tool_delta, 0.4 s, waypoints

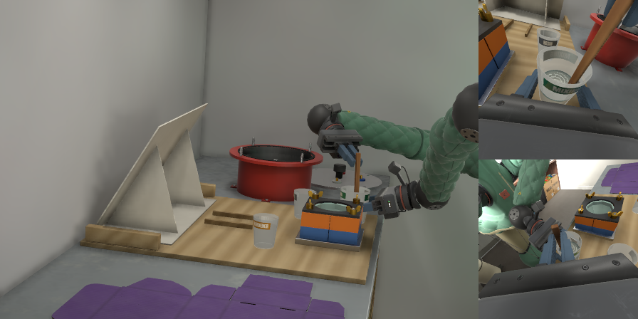R 330 415 2036, 35 37 -86, -92 -1 -38, 11. L 328 525 1993, -89 32 31, 33 0 94, 67. Base. Camera 576, 1 21 98, 100 -7 0

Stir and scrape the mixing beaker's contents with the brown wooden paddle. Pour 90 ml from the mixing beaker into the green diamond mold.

R501498499500500500489 L501501499500500500497 B500500500
